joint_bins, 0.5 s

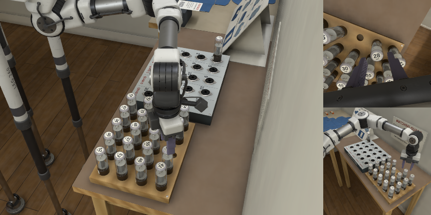R joints -14 103 92 90 77 88 71, 712 -293 140, 2 0 -100, 54 -84 1, 42. Torso joints 611. Base. Camera 879 -885 861, -21 69 -69, 96 28 -1

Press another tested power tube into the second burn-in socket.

128 120 136 132 136 119 125 98 128 128 128 128
